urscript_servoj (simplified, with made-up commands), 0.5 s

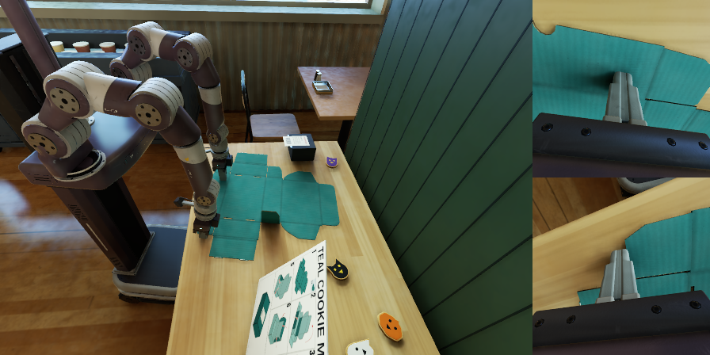R joints 1 44 40 87 -2 19 1, 365 -195 795, -18 -1 -98, 0 100 -1, 0. L joints -17 45 36 96 2 3 14, 373 92 795, 1 0 -100, 0 100 0, 0. Torso joints 760. Base. Camera 598 -668 1545, -4 72 -69, 100 9 3
right: servoj([0.0111, 0.7755, 0.6991, 1.5248, -0.0288, 0.3236, 0.0191])
right: rq_move(255)
left: servoj([-0.2958, 0.7903, 0.6201, 1.6738, 0.0427, 0.0492, 0.2502])
left: rq_move(255)
set_torso([0.760])
set_base([0.000, 0.000, 0.0000])

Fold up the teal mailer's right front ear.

right: servoj([-0.0200, 0.6913, 0.6864, 1.5827, -0.0042, 0.3630, 0.0256])
left: servoj([-0.2943, 0.8096, 0.6263, 1.6578, 0.0608, 0.0377, 0.2303])
left: rq_move(254)
set_torso([0.759])
set_base([0.000, 0.000, -0.0001])
